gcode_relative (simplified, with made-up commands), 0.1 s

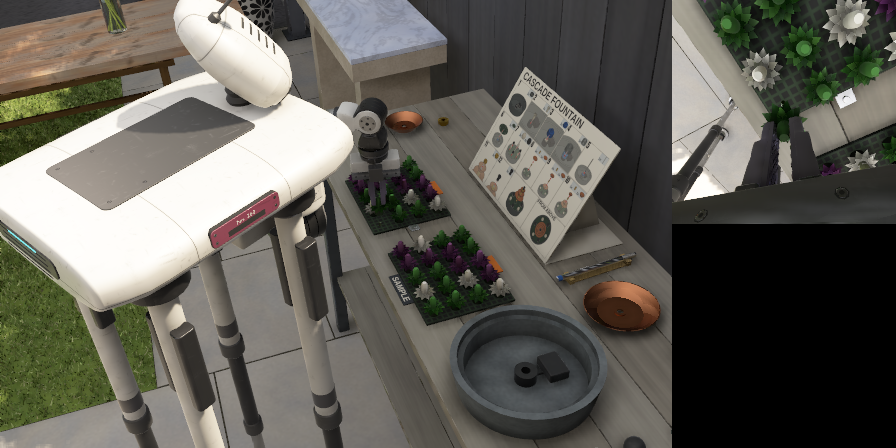R 538 53 907, 0 -1 -100, 70 -72 0, 12. Base. Camera -524 -981 1959, 53 60 -60, 69 -72 -10

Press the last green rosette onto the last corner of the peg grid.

G91 G1 X0.0 Y0.2 Z-4.5 A0.0 B0.0 C0.0 S0.2
